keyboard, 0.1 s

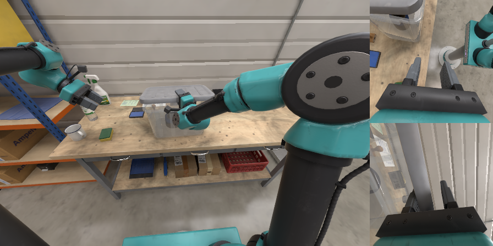R -28 303 571, -44 -13 89, 2 -99 -14, 40. L -382 280 462, 70 71 6, 9 0 -100, 45. Camera 1510, 0 65 76, 100 0 0

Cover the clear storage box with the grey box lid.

R> f1 k2 x1
